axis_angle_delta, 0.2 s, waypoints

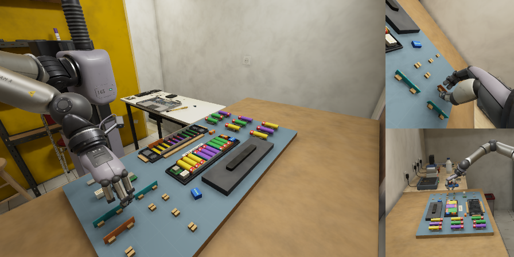R 577 -295 72, 7 -1 -100, 98 -21 7, 13, tips 13 26 105, 20 52 105, 5 52 105, -8 34 55. Base. Camera 848 -435 350, -49 75 -44, 85 53 -4

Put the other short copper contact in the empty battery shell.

position: 2.0 -3.4 -1.0; rotation: -0.17 -0.64 0.75 0.7; gripper: 1.4; thumb: 0.0 -0.1 0.0; index: 0.0 0.1 0.0; middle: 0.0 0.0 0.0; ring: 0.0 0.0 0.0
base: 0.0 0.0 0.0
